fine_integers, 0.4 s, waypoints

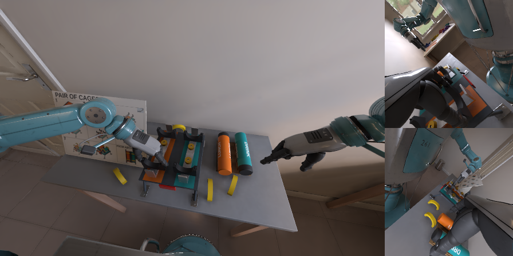R 371 -222 993, 0 0 -100, 6 100 0, 63, tips 15 -6 125, 15 100 126, 6 44 74. L 363 173 926, 1 -2 -100, 3 100 -1, 56, tips 16 4 125, 16 -89 128, 7 -45 62. Base. Head 8 47. Camera 161 11 1328, 68 10 -73, 14 -99 0
37100,-22159,99266,996,31376,-35,6308,1505,-635,12473,1510,9973,12563,633,4373,7427,36289,17300,92556,516,31358,-235,5601,1609,386,12474,1586,-8904,12795,665,-4525,6219,0,0,0,1399,8122

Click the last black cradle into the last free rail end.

37103,-22117,99223,997,31379,-39,6276,1511,-644,12486,1517,9967,12567,635,4374,7439,36362,17409,92594,539,31333,-153,6140,1626,847,12456,1602,-9239,12786,668,-4528,6209,3,8,-1,1396,8121
